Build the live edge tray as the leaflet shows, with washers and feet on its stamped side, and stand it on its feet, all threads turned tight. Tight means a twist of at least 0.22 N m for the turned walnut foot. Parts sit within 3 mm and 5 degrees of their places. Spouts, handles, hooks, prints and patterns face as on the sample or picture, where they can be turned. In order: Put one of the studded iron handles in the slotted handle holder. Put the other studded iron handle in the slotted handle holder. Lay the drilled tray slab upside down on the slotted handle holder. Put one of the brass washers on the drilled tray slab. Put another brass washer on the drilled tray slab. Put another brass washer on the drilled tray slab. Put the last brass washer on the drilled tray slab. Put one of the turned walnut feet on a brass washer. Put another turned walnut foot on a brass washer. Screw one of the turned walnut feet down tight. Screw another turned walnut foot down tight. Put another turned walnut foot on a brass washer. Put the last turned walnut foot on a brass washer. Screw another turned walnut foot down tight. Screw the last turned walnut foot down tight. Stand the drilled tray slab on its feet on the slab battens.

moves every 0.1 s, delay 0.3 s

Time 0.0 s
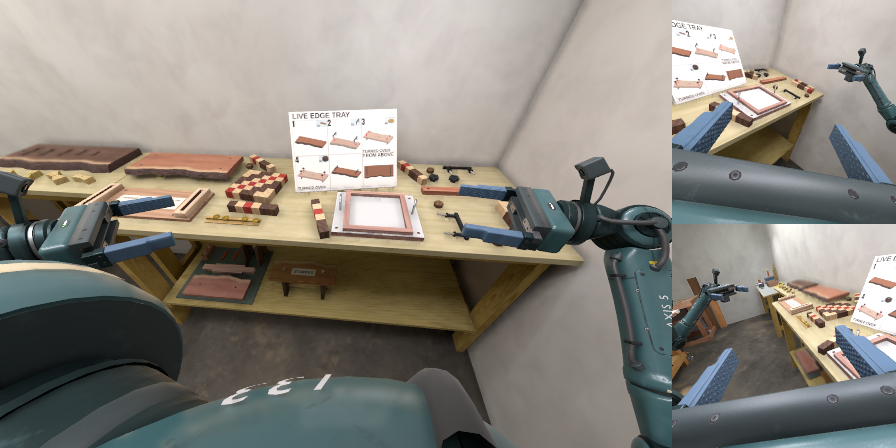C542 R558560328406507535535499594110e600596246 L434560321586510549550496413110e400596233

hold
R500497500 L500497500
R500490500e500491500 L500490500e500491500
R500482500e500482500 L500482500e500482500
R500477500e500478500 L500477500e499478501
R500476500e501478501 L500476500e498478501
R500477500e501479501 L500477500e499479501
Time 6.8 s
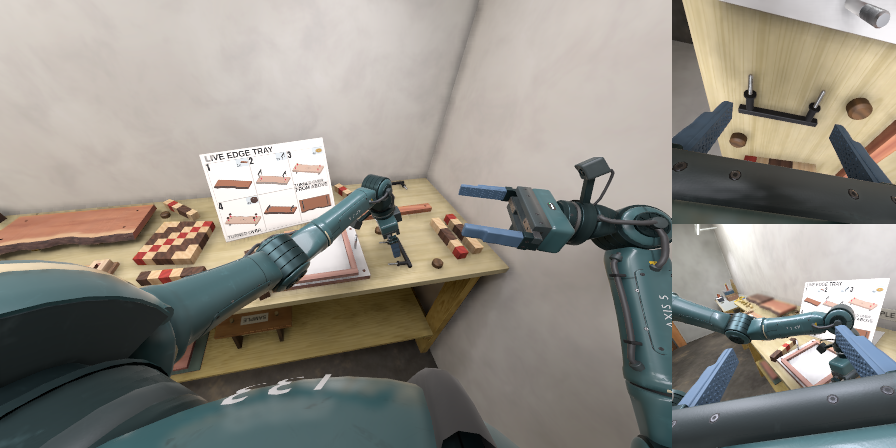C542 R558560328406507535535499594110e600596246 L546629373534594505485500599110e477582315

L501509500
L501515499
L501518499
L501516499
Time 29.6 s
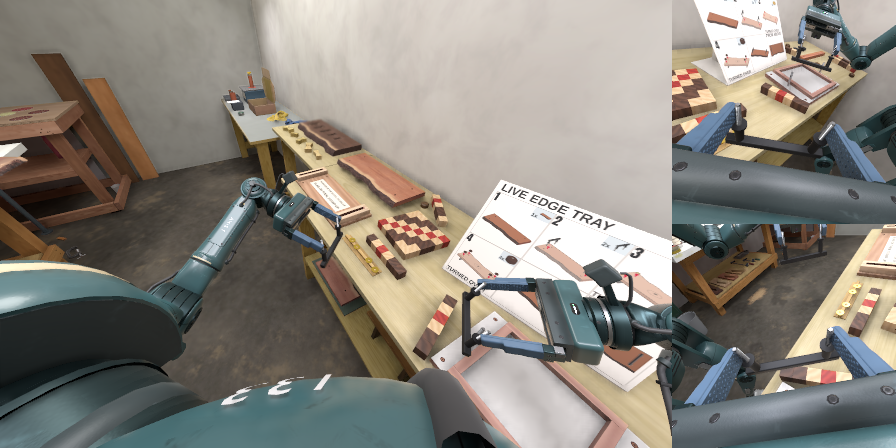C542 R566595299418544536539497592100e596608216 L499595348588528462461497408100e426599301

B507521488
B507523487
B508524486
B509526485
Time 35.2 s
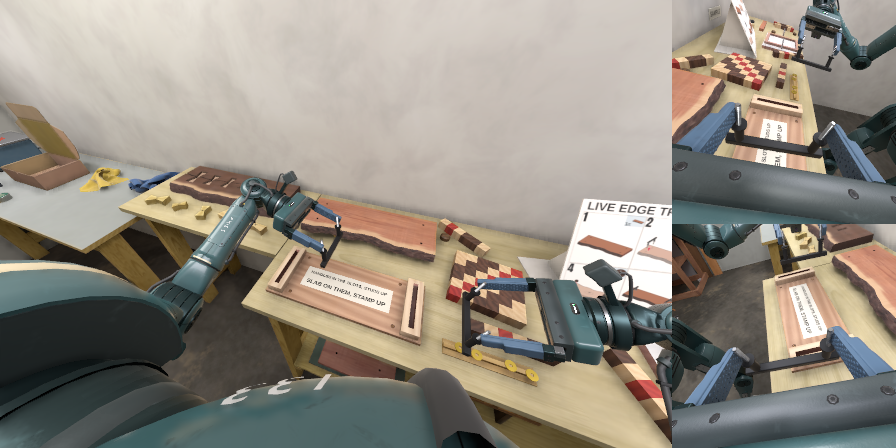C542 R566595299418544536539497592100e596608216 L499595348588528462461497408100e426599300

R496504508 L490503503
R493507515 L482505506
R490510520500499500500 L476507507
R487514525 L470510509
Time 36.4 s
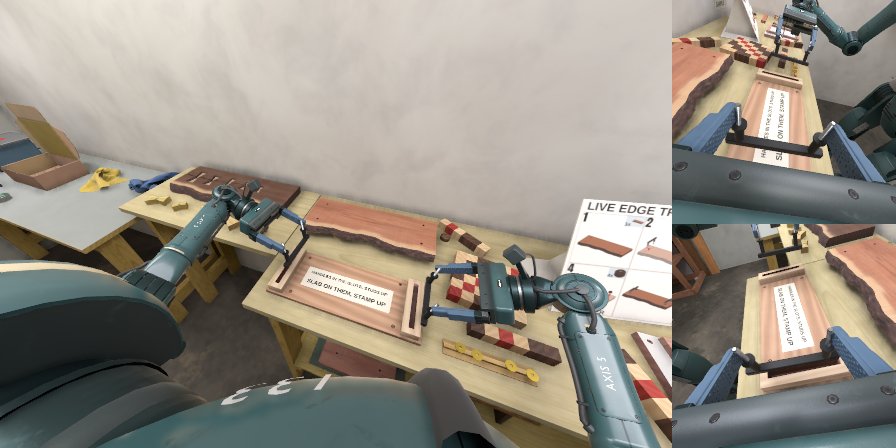C542 R556610320417544535538498593100e589609230 L473606356588528462461498408100e415591302

R500501500 L492509502
L497505500
hold
hold
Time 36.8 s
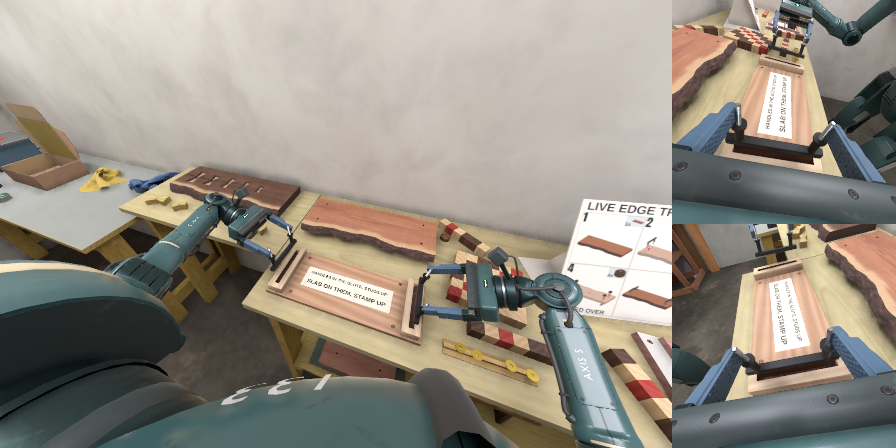C542 R555615323417544534537498593100e587609232 L464613359588527462461498408100e414587306

hold
R499502501 L502501499
R499506503500499500500 L503502497
R498509504 L505504495499499499500
R498510504500499500500 L507506494
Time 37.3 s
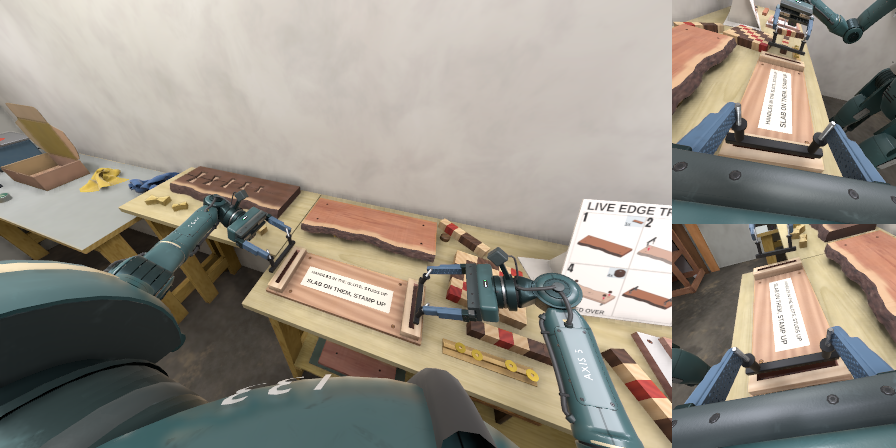C542 R555615323417544534537498593100e587609232 L463615359588528462461498408100e414587306

R499509503 L506507494500499499500
R500506501 L504507496500499499500
R500503500 L502506498
L501504499
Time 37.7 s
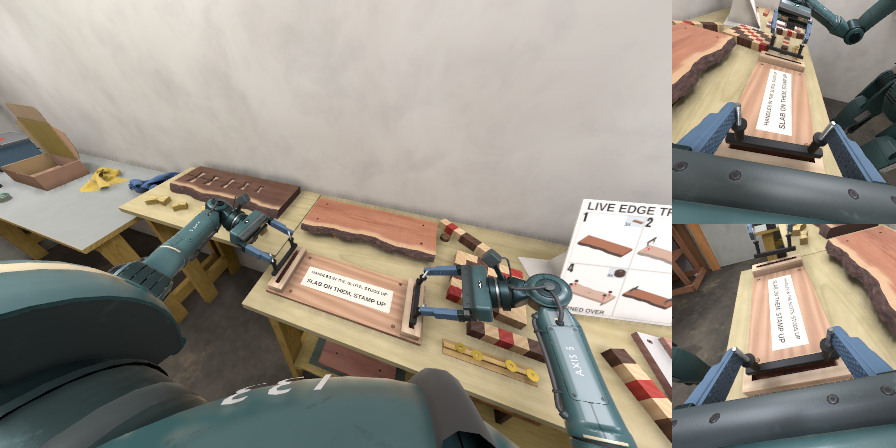C542 R554619324417544533535498593100e587609234 L465617357589527463462497408100e414589304

L500502500
hold
hold
hold
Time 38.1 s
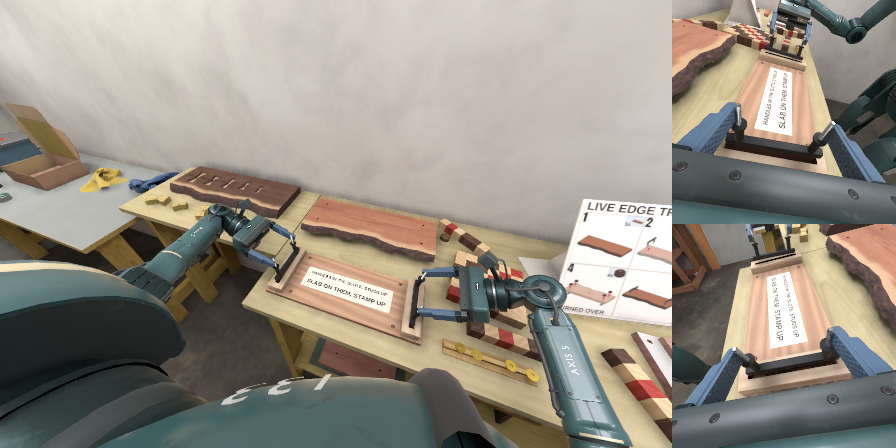C542 R554620324417545533535498594100e587609234 L466619356589526463463497407100e414590303

R500502500 L500502499
R500505500 L500504499
R500505499 L500505501
R501502497 L499502503
R502501496500500499500 L498501503500500501500
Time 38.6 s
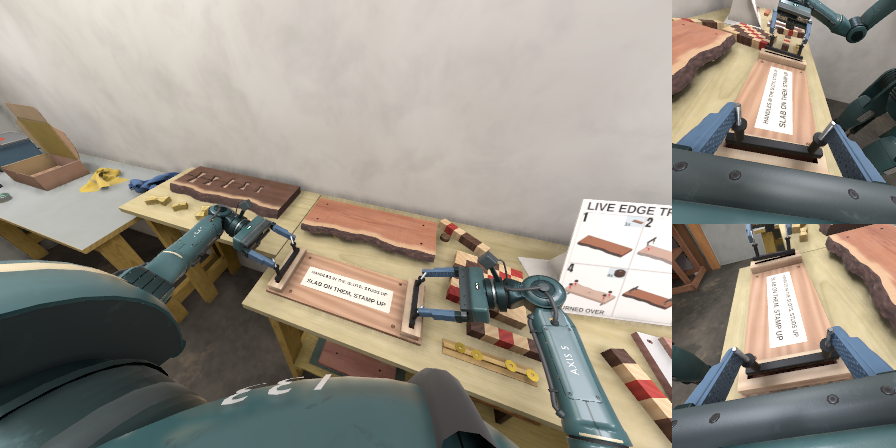C542 R554621325417545533535498594100e587609234 L466620356589526463463497407100e414590303

R500501498498500496500 L500502501502500505500
R497503501496500493500e500499506 L503503499504500507500
R497503501495499492500 L503502499505500507500
R497503501495500493500 L503502499505500507500
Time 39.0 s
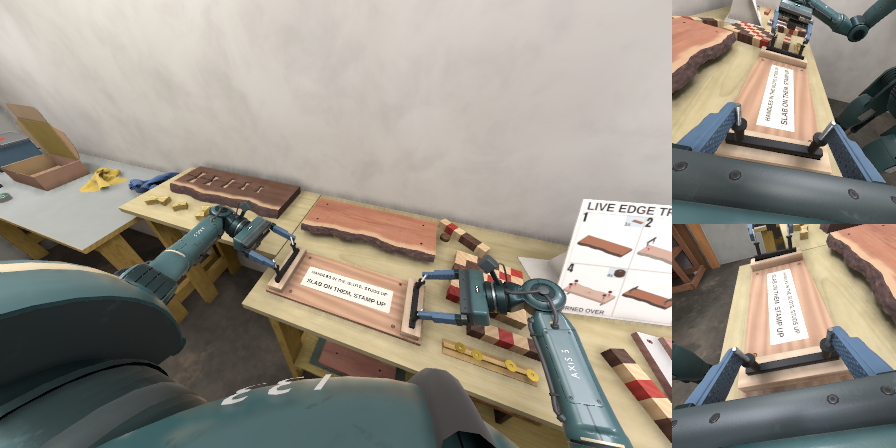C542 R554622324417545533535497593100e587610233 L466622357589527463463497407100e416590304

R498504501 L502503499
R499505501 L501504500
R500505501 L500505499501500500500
R500505500 L500505499
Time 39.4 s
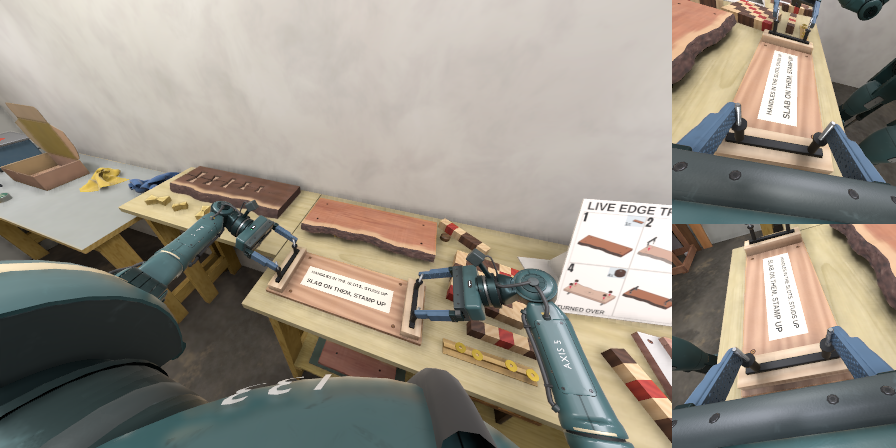C542 R553623325423556529535499594100e587609235 L468623356585539465463499407100e412590302

R500505500 L500505500
R500505500 L501505500
R500504501 L500504500
hold
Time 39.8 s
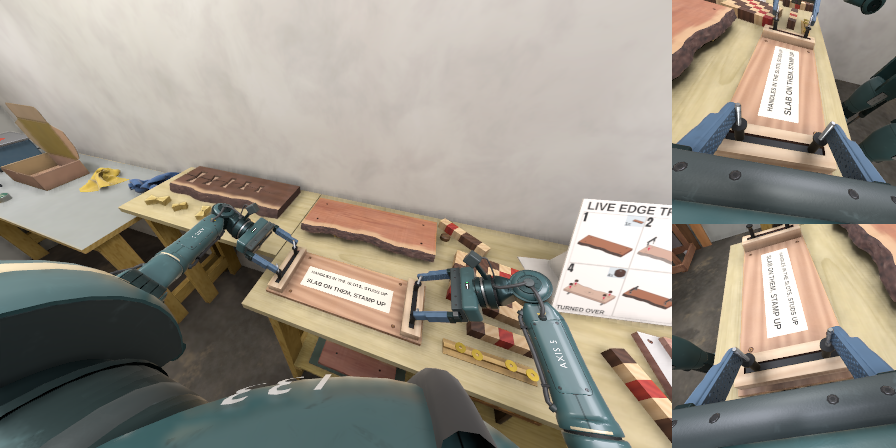C542 R553626325422556529535500594100e587609235 L468625356585539466463500407100e412590301

R500500500
hold
hold
R500500500500500500510 L500500499500500500510
hold
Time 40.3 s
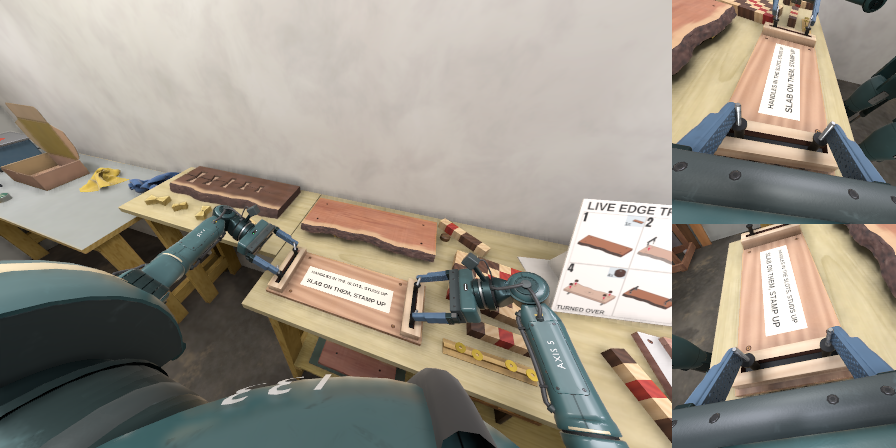C542 R553627325423556529535500594100e587609235 L468627356585539466463500407100e413591301

L500500500
hold
R501498500 L499499500
R502496499 L498497501
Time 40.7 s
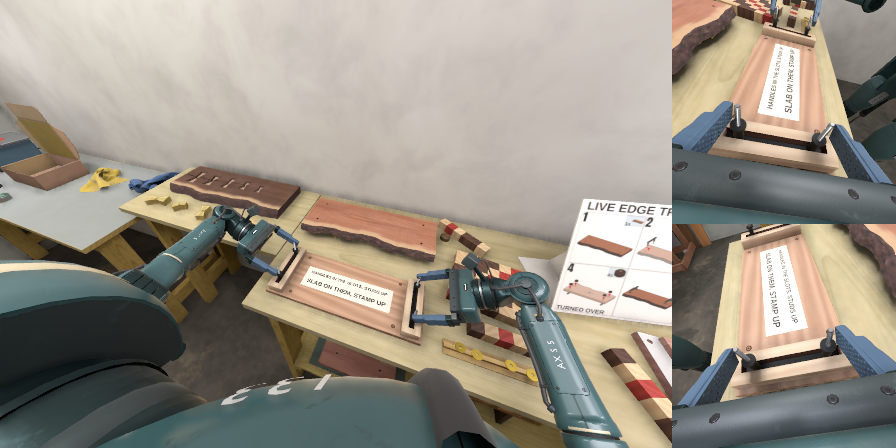C542 R553627325423556529535500594110e587609235 L468627356585539466463500407110e413591301

R504491498 L495493502
R507487497 L493488503
R510482497499501500500 L490482504
R512479496498503499500 L488477505
R518478494497508497500e509497494 L484471507
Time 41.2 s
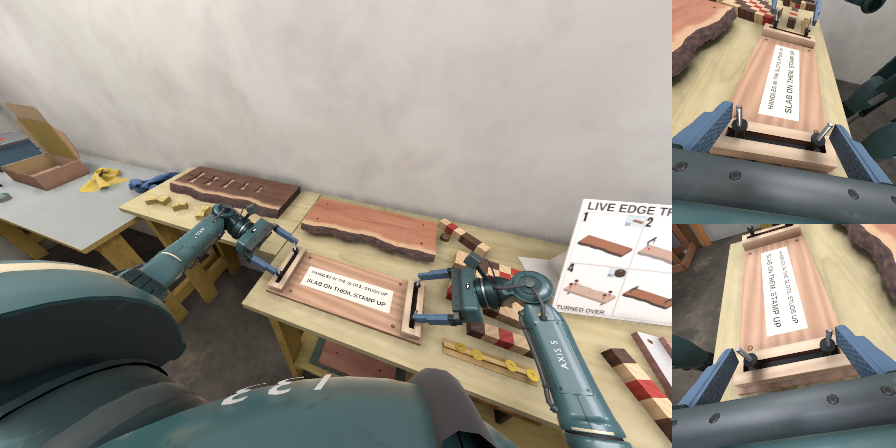C542 R554625324423556529535500594110e587609235 L467625356585539466463500407110e412590301

R526480492495513495500e510498488 L481466508
R536482488493518494500e515497482 L479465508
R545484484492522494500e518496477 L478467508e490481507
R552488481492523494500e519495474 L480474508e491481507
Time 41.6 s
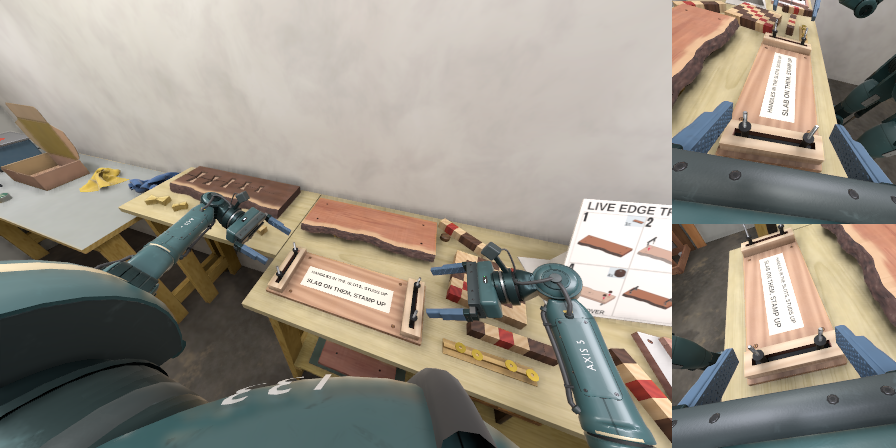C542 R560617323426559532541502591110e591607234 L461615358585539466463500407110e409586303

R555490480494522495500e519493473 L485482506
R557491479495521496500e517492473 L492490504
R559492478496521496500e514492473
R557493478497522496500e511493474
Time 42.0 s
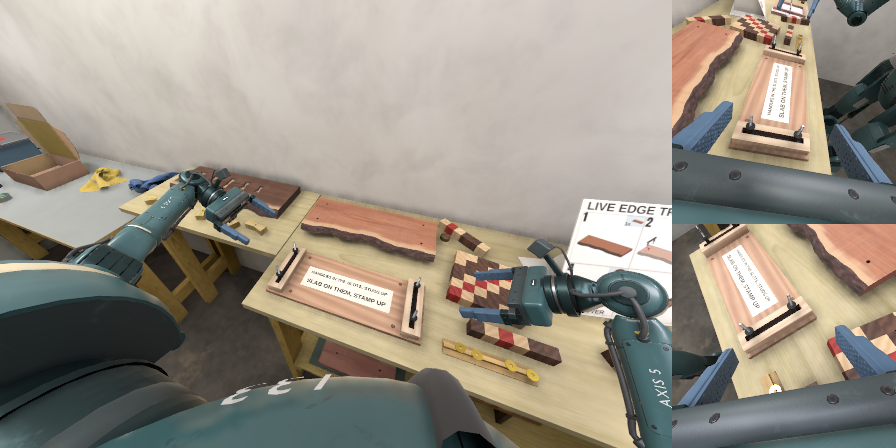C542 R579609316444569546568506573110e599605224 L452601362585540466463500407110e405578306

R557494479498524496500e508494474 L500501500
R552495481498525496500e503496478
R542496484499523497500e499499483 L500500500
R530497489500519497500
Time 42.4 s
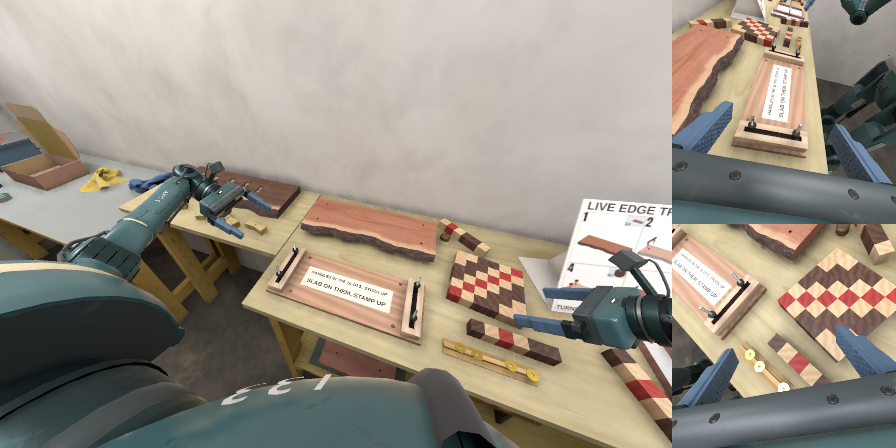C542 R604605306466575557588505547110e605602212 L450599363585540466463500407110e405576307

R519498494500514498500
R509499497500509499500
R503500499
hold
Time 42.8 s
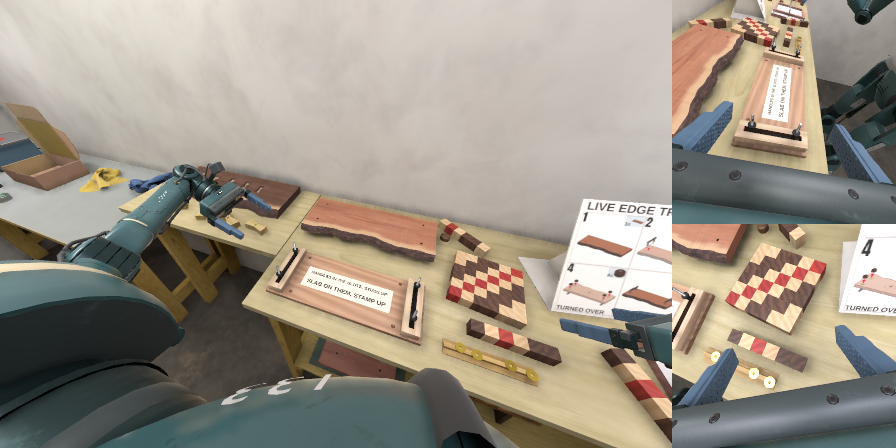C542 R623603299490577564599501514110e606601204 L450599363585540466463500407110e405576307

hold
hold
L500500500500499500500
L502500501
L506501504500498499500
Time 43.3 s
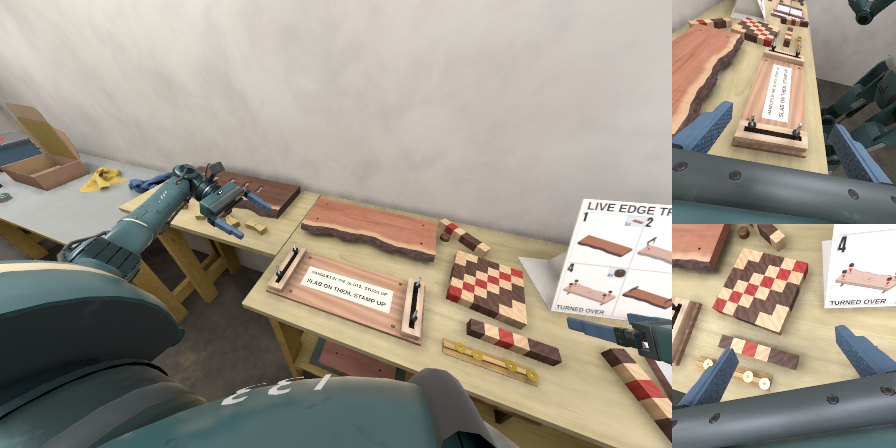C542 R626603298496577564600500506110e605601203 L450599363585540466463500407110e405576307

L511501507500496499500
L515501509500495499500
L520501511500493498500e502502501
L524500514500492498500e502502500
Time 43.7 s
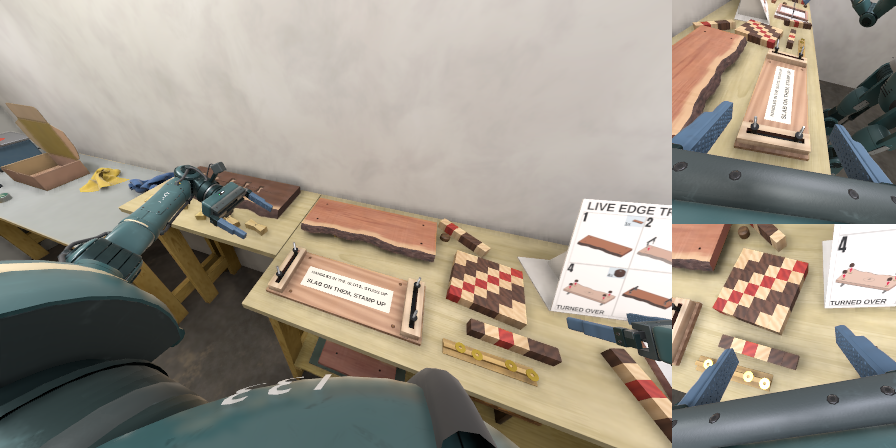C542 R626603298496577564600500506110e605601203 L451599364586539468465500406110e405576307

R500501500 L527500516499490497500e503503501
L530499518499489496500e504505500
L533497519498488495500e506506500
L536495519498486494500e506507500
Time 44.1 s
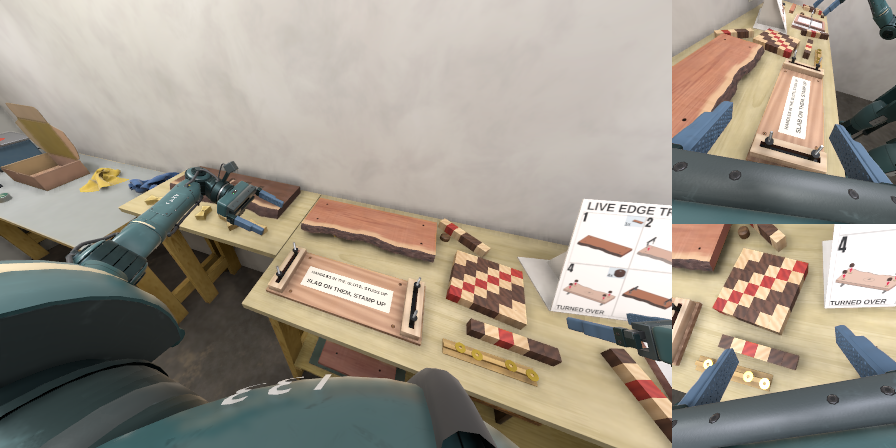C542 R626603298496577564600500506110e605601203 L461599370590536477475500403110e406578307

L538494520497485493500e505506499
L539493520495485492500e507507500
L539491520494484491500e507508500
L539490519492483489500e507508499
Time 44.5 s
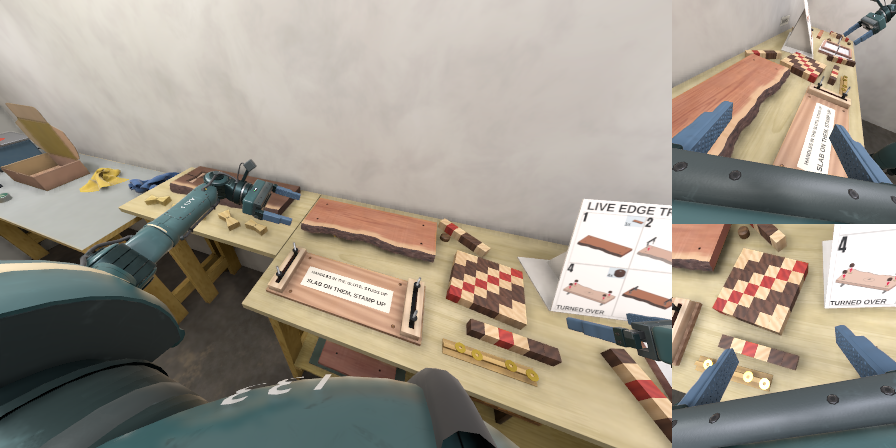C542 R626603298496577564600500506110e605602203 L476597378596528494495498400110e409580307

L538489517491482488500e508509498
L536488516490482487500e508509498
L534488514488482486500e509509499
L531489512486483485500e509509499
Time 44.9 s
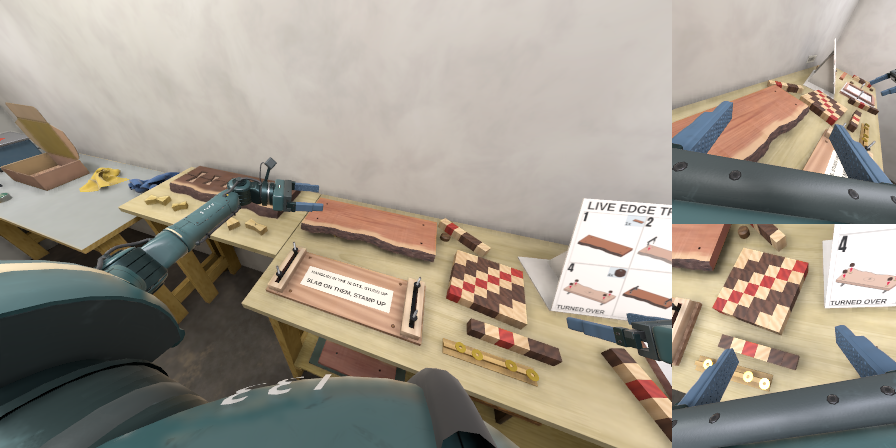C542 R626603298496577564600500506110e605601203 L493593386598514516518486403110e412583308

L528491509485483484500e510508499
L525493508484483484500
L521496505483483485500
L518499502482483485500
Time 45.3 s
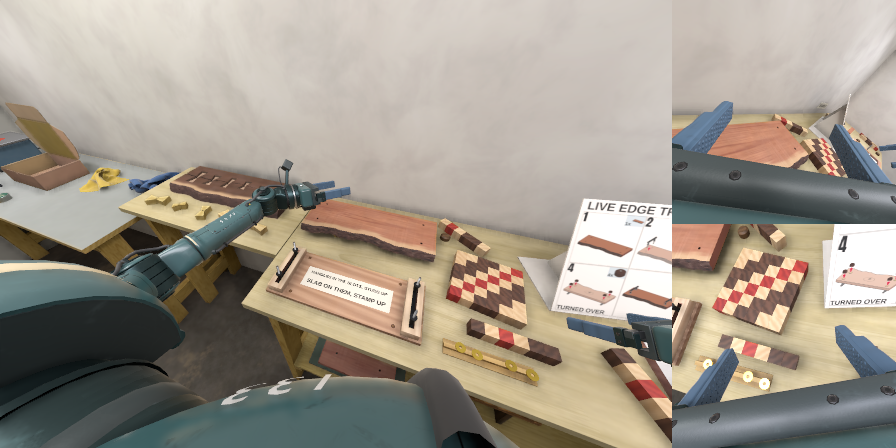C542 R626603298496577564600500506110e605601203 L508588392592499539536461415110e416587307

L515502500481484485500
L513506497481484485500
L510508495481485486500
L508511491481486488500e509506499
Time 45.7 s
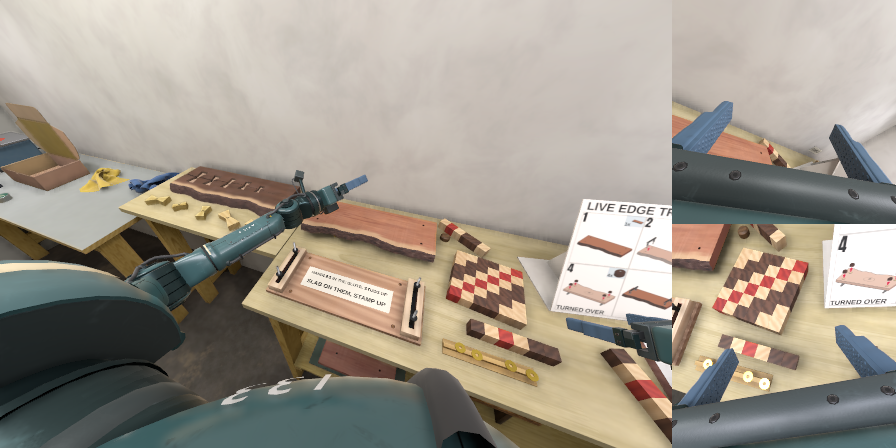C542 R626603298496577564600500506110e605602203 L517587394578493562541431440110e421591307

L506513489482486489500e508505499
L504515487483486490500e509506499
L503516485483487491500e508506498
L502516484484488492500e508505498
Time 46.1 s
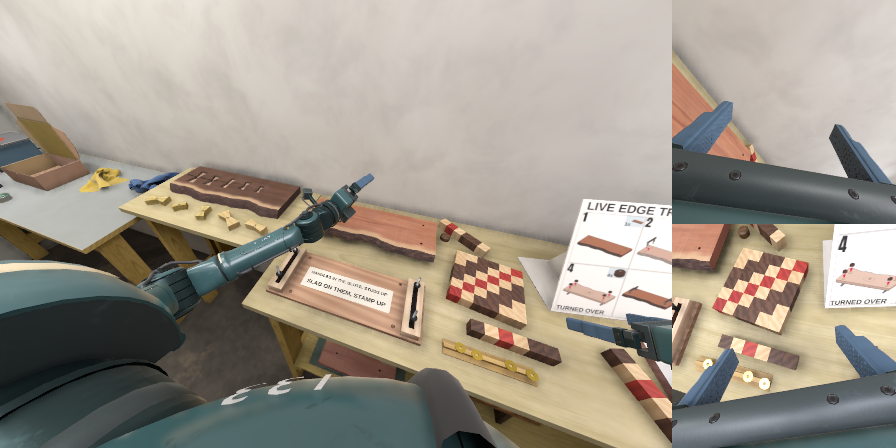C542 R626603298496577564600500506110e605602203 L522591391562500579535410473110e425594306

L501515483485489493500e507504498
L500515482487490494500e506504498
L499514483488491495500e506504498
L499512484489493496500e505503499
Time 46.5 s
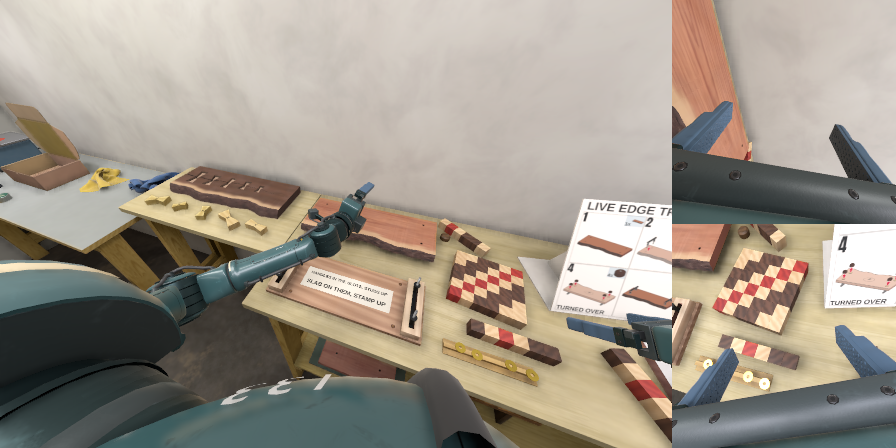C542 R626603298496577564600500506110e605602203 L523598384547515587524403503110e429596305

L499511485491494497500e504502499
L499509488493494498500e504502499
L499507490494495499500e504502499
L499505493496497499500e502501500
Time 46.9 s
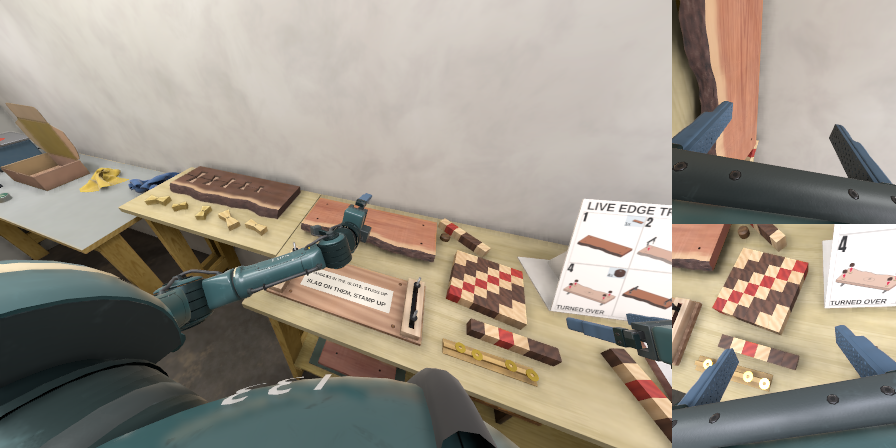C542 R626603298496577564600500506110e605601203 L523603376538527588515404523110e431598304

L499503496
L500501499499500500500
hold
L500500500
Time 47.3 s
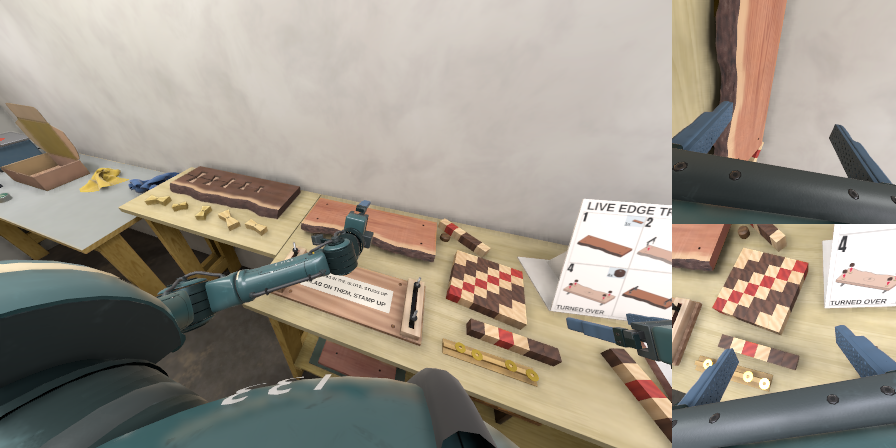C542 R626603298496577564600500506110e605601203 L522606372533534588512406532110e432599304

hold
L499500500500500500497
L500504500
L500509500500500500491
L500517500
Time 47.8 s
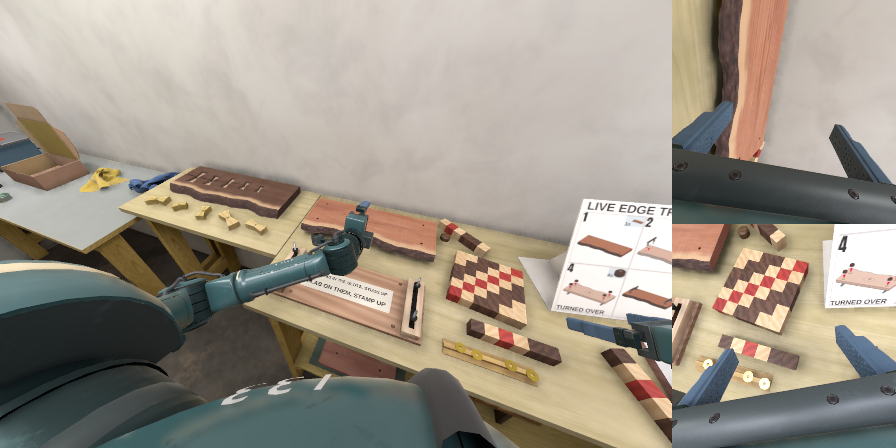C542 R626603298496577564600500506110e605601203 L522607372533534588512406532110e432599304

L500523500501500500494
L500525502
L501523504501500500500
L503519508502500500500
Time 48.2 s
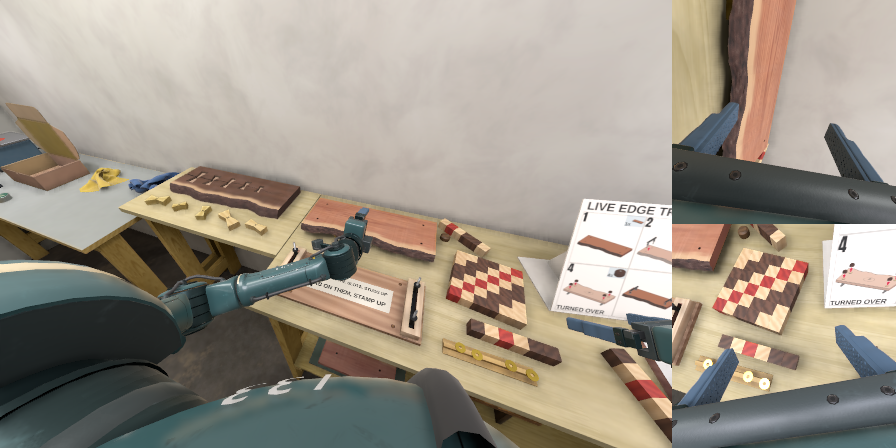C542 R626603298496577564600500506110e605601203 L522612372533534588512406532094e432600302

L505516511503500499500
L505513512503500499500
L505512512502500499500
L504509510502500499500
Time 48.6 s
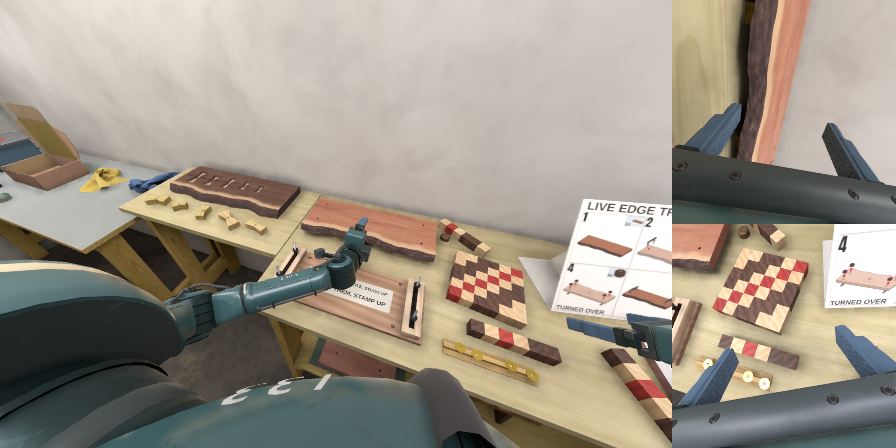C542 R626603298496577564600500506110e605601203 L523622375533532589512405530092e434602300

L503506507
L501502504501500500500
L500500501
hold
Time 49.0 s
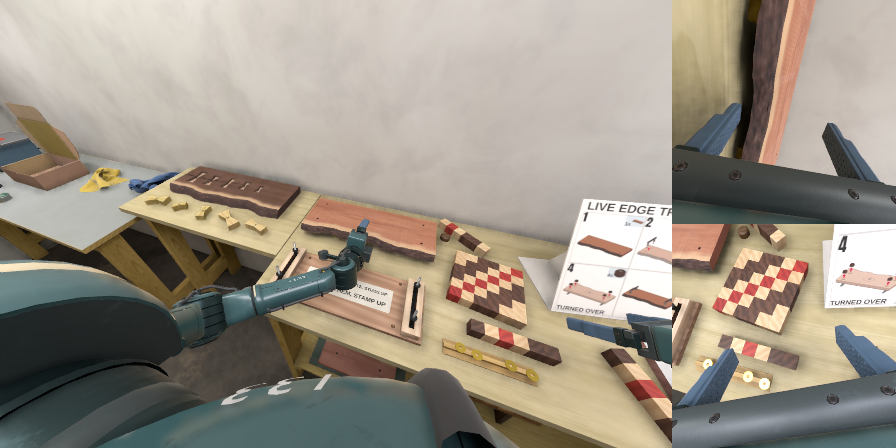C542 R626603298496577564600500506110e605601203 L525627380533528590510404526092e438604299

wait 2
L500502500
L500504500
L500505500
L500505500
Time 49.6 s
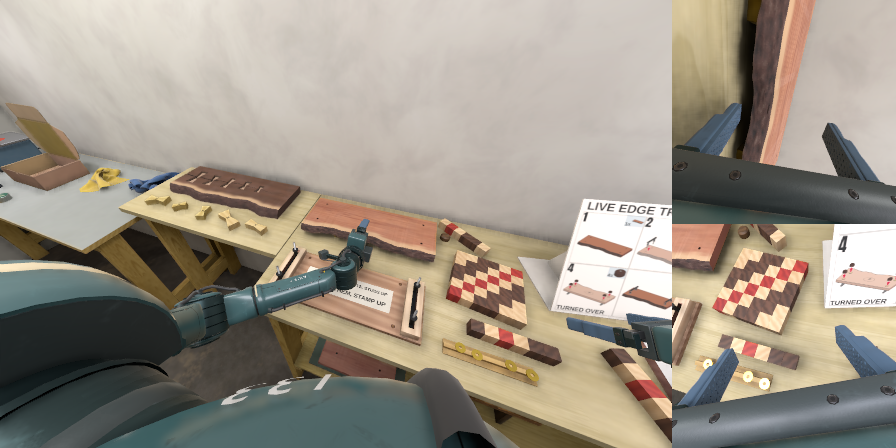C542 R626603298496577564600500506110e605601203 L525627380533528590510404526092e439604299

L500505500
L500506500
L500506500
L500505500
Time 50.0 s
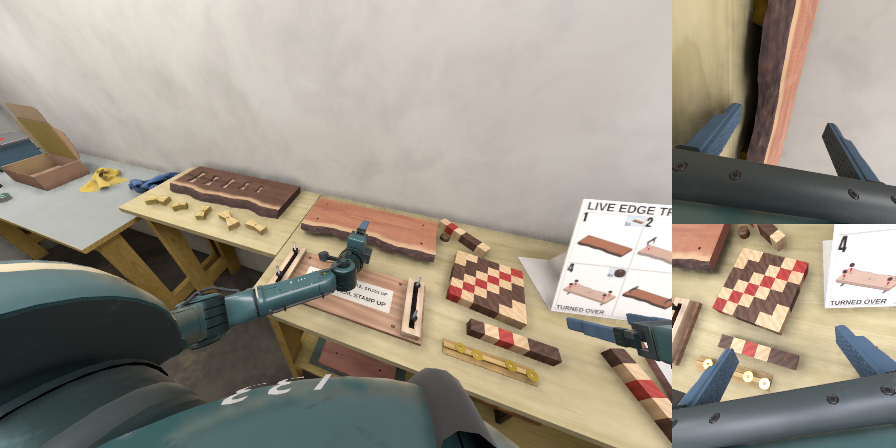C542 R626603298496577564600500506110e605601203 L525629381533528590510404526092e439604299

L500500500
hold
hold
hold
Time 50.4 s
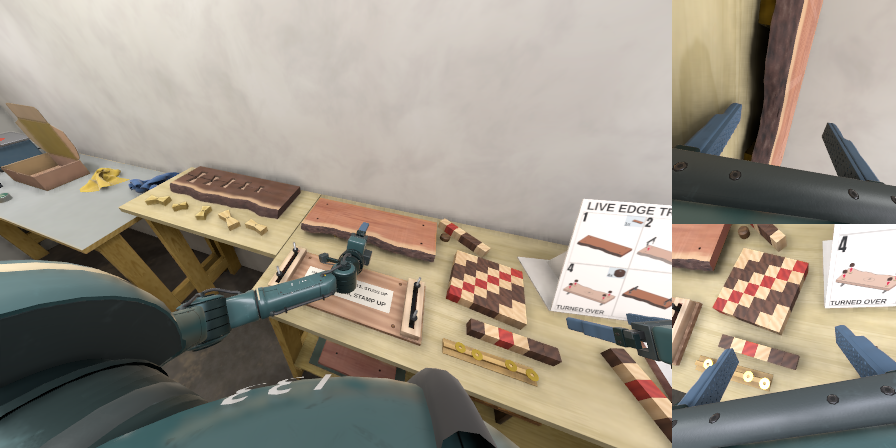C542 R626603298496577564600500506110e605602203 L525630381533527590510404525092e440605299

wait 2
L501499501500500499500
L501498502
L503497506501501499500
L504498511503501499500
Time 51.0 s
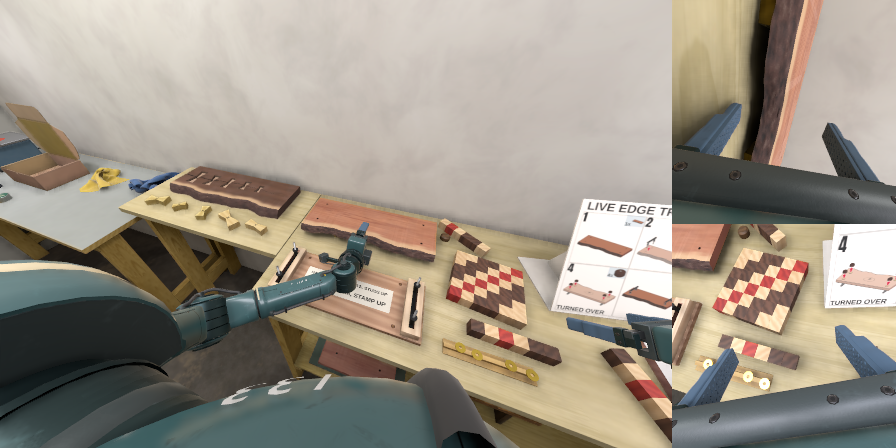C542 R626603298496577564600500506110e605601203 L525630381533528590510404526092e440605299

L505499514504500498500
L506498514504500498500
L506498515506500498500
L505498515507500497500
